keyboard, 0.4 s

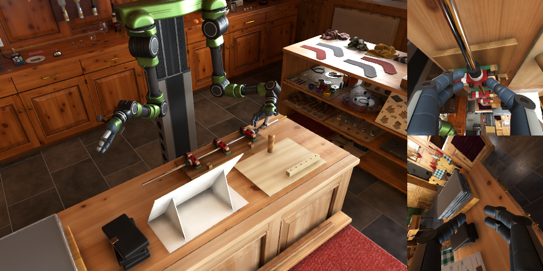R -500 824 1094, -51 58 -63, -19 64 74, 32, tips 0 -25 146, 12 24 147, -12 24 146. L 244 1021 1501, -55 80 -24, 32 -7 -94, 39, tips 0 29 146, 12 -27 146, -12 -28 146. Base. Camera 1967, -3 58 81, 100 6 0

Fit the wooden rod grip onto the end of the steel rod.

R> x1 L> r9 s4 l4 z6 thumb 0 4 -1 index 0 -5 0 middle 0 -4 0
